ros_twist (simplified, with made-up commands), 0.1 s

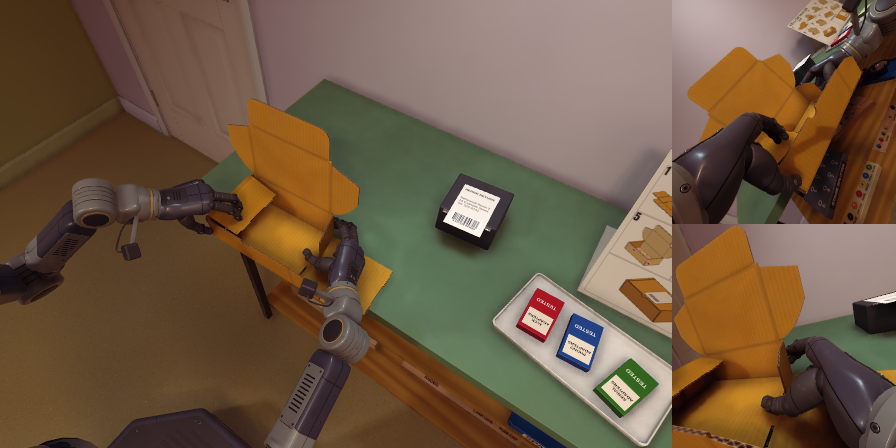R 614 -107 840, 28 85 -44, 93 -12 35, 69, tips 24 11 125, 23 97 125, 7 94 125, -9 40 64, -20 39 57. L 515 74 882, 40 -14 -91, -72 56 -40, 57, tips 16 -11 125, 23 -82 126, 6 -84 125, -10 -41 60, -21 -40 54. Base. Camera 224 -457 1598, 47 37 -80, 59 -81 -3

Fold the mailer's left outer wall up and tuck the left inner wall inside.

right_twist: {linear: {x: 0.000, y: 0.000, z: 0.000}, angular: {x: 0.00, y: 0.00, z: 0.00}}
right_gripper: {position: 0.080}
right_thumb: {thumb_x: 0.000, thumb_y: 0.000, thumb_z: 0.000}
right_index: {index_x: 0.000, index_y: 0.000, index_z: 0.000}
right_middle: {middle_x: 0.000, middle_y: 0.000, middle_z: 0.000}
right_ring: {ring_x: 0.000, ring_y: 0.000, ring_z: 0.000}
right_little: {little_x: 0.000, little_y: 0.000, little_z: 0.000}
left_twist: {linear: {x: -0.002, y: -0.011, z: -0.013}, angular: {x: 0.28, y: 0.09, z: 0.10}}
left_gripper: {position: 0.055}
left_thumb: {thumb_x: 0.000, thumb_y: 0.000, thumb_z: 0.000}
left_index: {index_x: 0.000, index_y: 0.000, index_z: 0.000}
left_middle: {middle_x: 0.000, middle_y: 0.000, middle_z: 0.000}
left_ring: {ring_x: 0.000, ring_y: 0.000, ring_z: 0.000}
left_little: {little_x: 0.000, little_y: 0.000, little_z: 0.000}
cmd_vel: {linear: {x: 0.000, y: 0.000}, angular: {z: 0.00}}
